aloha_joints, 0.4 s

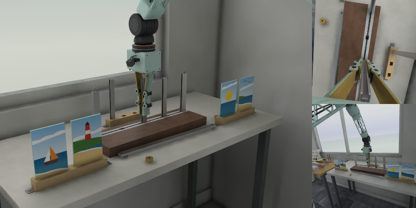R joints -1 54 91 0 35 -89, 887 8 95, 0 0 -100, 100 0 0, 13. Torso joints 219. Base. Camera -198 885 567, 72 -62 -31, -65 -76 1
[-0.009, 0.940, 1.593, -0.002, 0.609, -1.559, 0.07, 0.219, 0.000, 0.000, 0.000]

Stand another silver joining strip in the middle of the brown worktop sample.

[-0.010, 0.951, 1.594, -0.005, 0.595, -1.556, 0.00, 0.219, 0.000, 0.000, 0.000]
